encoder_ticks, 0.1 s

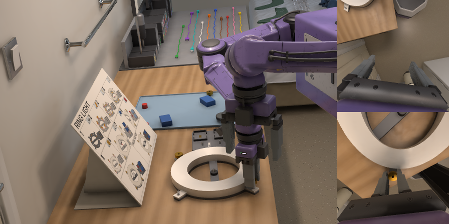R joints 84 7 83 98 -66 -100 -15, 383 78 42, 0 0 -100, -69 -73 0, 25. L joints 152 57 40 102 84 111 -139, 472 328 281, 0 0 -100, -72 69 0, 94. Torso joints 652. Base. Camera 855 1316 868, -19 -89 -41, -96 26 -12
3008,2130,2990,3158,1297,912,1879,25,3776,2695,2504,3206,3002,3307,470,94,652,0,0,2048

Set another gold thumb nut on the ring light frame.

3007,2129,2989,3159,1295,913,1881,16,3777,2696,2504,3207,3002,3307,471,94,652,0,0,2048
